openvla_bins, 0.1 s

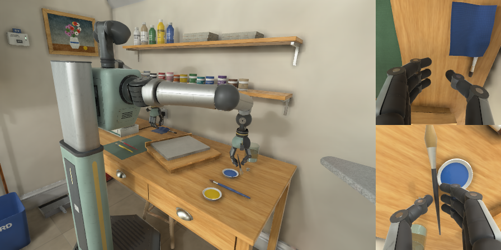R 269 194 1021, -2 96 29, -99 -7 13, 14, tips 0 -20 145, 23 12 147, 0 12 146, -23 12 146. L -234 2 1508, 8 90 42, 63 -37 68, 27, tips 0 23 145, 23 -22 147, 0 -21 147, -23 -21 147. Base. Camera 551, 3 -95 -30

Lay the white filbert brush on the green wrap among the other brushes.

116 123 135 128 115 124 1 128 128 128 128 128 128 128 128 128 128 128 128 135 128 134 130 129 126 54 128 128 128 128 128 128 128 128 128 128 128 128 128 128 128
